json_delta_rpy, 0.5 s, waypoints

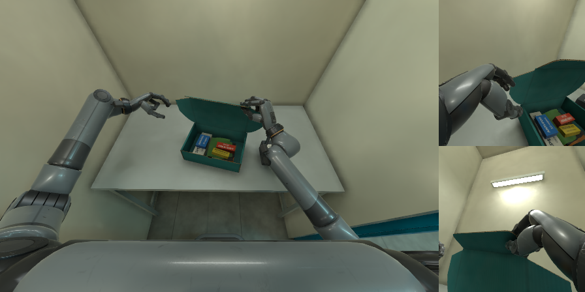R 581 -97 306, 65 72 -25, 46 -12 88, 0, tips 18 39 123, 24 53 126, 6 51 125, -14 43 57. L 640 251 237, 0 -75 -66, -94 22 -25, 50, tips 17 -13 124, 27 -80 125, 6 -80 125, -13 -41 67. Base. Head 0 54. Camera 119 2 678, 58 0 -81, 0 -100 0

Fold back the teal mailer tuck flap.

{"right": {"position": {"x": 3.5, "y": -1.9, "z": -12.0}, "rotation": {"roll": -0.7, "pitch": -0.9, "yaw": 0.0}, "thumb": {"thumb_x": 2.6, "thumb_y": 27.0, "thumb_z": -13.1}, "index": {"index_x": -2.0, "index_y": -20.7, "index_z": -8.9}, "middle": {"middle_x": 0.0, "middle_y": -16.4, "middle_z": -10.0}, "ring": {"ring_x": 0.1, "ring_y": 0.1, "ring_z": 0.0}}, "left": {"position": {"x": 62.5, "y": -13.8, "z": 12.8}, "rotation": {"roll": -0.8, "pitch": 10.6, "yaw": -0.5}, "thumb": {"thumb_x": 0.1, "thumb_y": -0.1, "thumb_z": 0.3}, "index": {"index_x": 0.2, "index_y": 0.0, "index_z": -0.4}, "middle": {"middle_x": 0.0, "middle_y": -0.2, "middle_z": 0.3}, "ring": {"ring_x": -0.1, "ring_y": 0.9, "ring_z": -0.7}}, "base": {"forward": -0.2, "left": 0.0, "turn_left": 0.0}}
